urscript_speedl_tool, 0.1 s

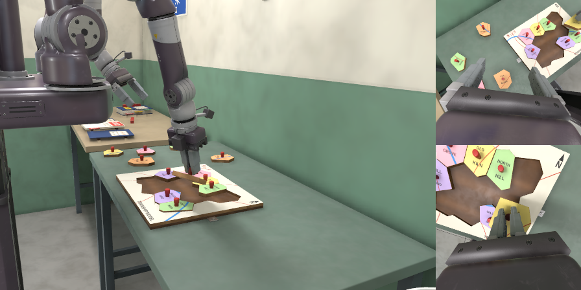R -63 318 978, 14 97 22, 83 1 -55, 13. L -290 178 1340, 67 73 -10, -29 13 -95, 94. Base. Camera 431, 1 25 97, 100 -2 0

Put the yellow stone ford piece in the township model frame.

speedl(in_tool([0.026, -0.083, 0.021, 0.24, 0.33, -0.78]), a=5) # right
rq_move(254) # right
speedl(in_tool([0.000, 0.000, 0.000, 0.00, 0.00, 0.00]), a=5) # left
rq_move(0) # left
set_base([0.000, 0.000, 0.00])
